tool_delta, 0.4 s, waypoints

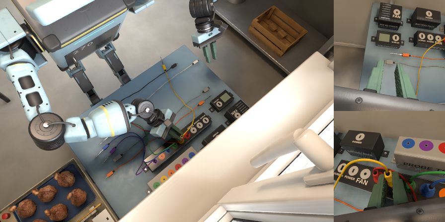R 74 906 269, 69 66 -30, -40 1 -92, 12. L 205 792 570, 31 82 -48, -83 -1 -56, 22. Base. Camera 991, 2 92 39, 100 -3 0

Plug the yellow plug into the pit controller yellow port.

R490502510500500500488 L500500500 B500500500
